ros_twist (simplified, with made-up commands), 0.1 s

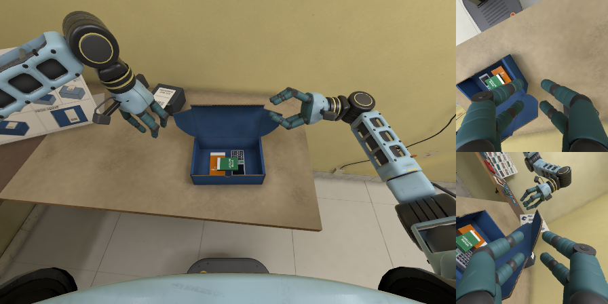R 515 -132 233, 0 100 -1, 49 1 87, 25, tips 19 -19 131, 19 22 131, -19 20 131, -19 -20 131. L 459 197 228, 5 -11 -99, 47 88 -7, 24, tips 19 20 131, 19 -20 131, -19 -20 131, -19 20 131. Base. Head 0 56. Camera 125 0 601, 56 0 -83, 0 -100 0

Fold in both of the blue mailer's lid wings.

right_twist: {linear: {x: 0.001, y: -0.037, z: 0.019}, angular: {x: -0.37, y: -0.94, z: 0.69}}
right_gripper: {position: 0.024}
right_thumb: {thumb_x: 0.000, thumb_y: 0.000, thumb_z: 0.000}
right_index: {index_x: 0.000, index_y: 0.000, index_z: 0.000}
right_middle: {middle_x: 0.000, middle_y: 0.000, middle_z: 0.000}
right_ring: {ring_x: 0.000, ring_y: 0.000, ring_z: 0.000}
left_twist: {linear: {x: 0.040, y: -0.018, z: 0.038}, angular: {x: -0.12, y: -0.12, z: -0.65}}
left_gripper: {position: 0.024}
left_thumb: {thumb_x: 0.000, thumb_y: 0.000, thumb_z: 0.000}
left_index: {index_x: 0.000, index_y: 0.000, index_z: 0.000}
left_middle: {middle_x: 0.000, middle_y: 0.000, middle_z: 0.000}
left_ring: {ring_x: 0.000, ring_y: 0.000, ring_z: 0.000}
cmd_vel: {linear: {x: 0.000, y: 0.000}, angular: {z: 0.00}}
head: {pan: 0.00, tilt: 0.00}
